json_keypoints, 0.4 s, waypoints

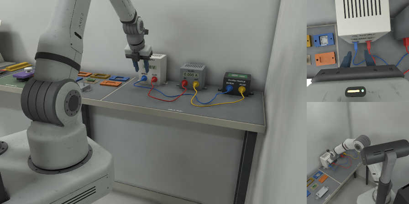R 590 280 89, 37 19 -91, 46 -89 0, 39. Base. Camera -165 -600 399, 63 67 -38, 73 -68 1
{"arm": {"points": [545.2, 257.1, 198.5, 576.3, 306.4, 89.5, 603.2, 253.8, 89.4]}, "base": [0.0, 0.0, 0.000]}

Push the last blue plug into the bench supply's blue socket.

{"arm": {"points": [508.5, 193.3, 243.6, 535.4, 252.6, 134.9, 572.2, 180.4, 134.9]}, "base": [-0.3, 0.0, 0.000]}
